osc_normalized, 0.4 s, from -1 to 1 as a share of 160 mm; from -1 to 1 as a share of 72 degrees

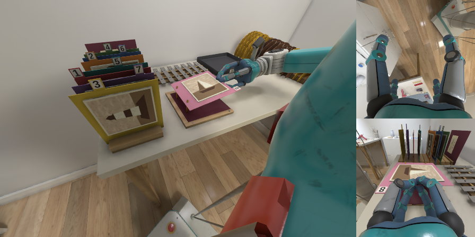R 290 -413 52, 41 90 -15, 62 -39 -68, 0, tips 0 -5 122, 9 0 124, 0 8 123, -7 0 123. L 343 467 347, 0 1 -100, 0 -100 -1, 126, tips 0 73 123, 73 0 123, 0 -73 123, -73 0 123. Base. Head -45 46. Camera 133 -57 248, 49 -49 -72, -71 -71 0

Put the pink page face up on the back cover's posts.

[0.002, -0.008, -0.017, 0.000, 0.000, 0.000, 1.00, 0.000, 0.000, 0.000, 0.000, 0.000, -0.006, 0.006, 0.000, 0.003, -0.006, 0.000, 0.000, 0.000, 0.000, 0.000, 0.000, 0.000, 0.000, -1.00, 0.000, 0.000, 0.000, 0.000, 0.000, 0.000, 0.000, 0.000, 0.000, 0.000, 0.000, 0.000, 0.000, 0.000, 0.000, 0.000, 0.000]
